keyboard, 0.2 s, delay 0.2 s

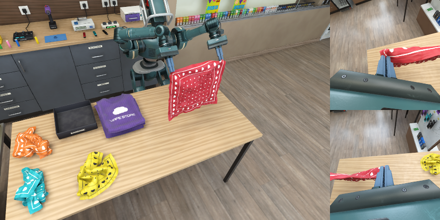R 73 615 900, 29 71 -64, -86 -10 -51, 2. L 369 617 1043, 30 70 -65, -94 33 -8, 2. Base. Camera 1102, 4 72 70, 100 -6 0

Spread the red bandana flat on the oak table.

R> x2 L> x2 B -3 30 0.0
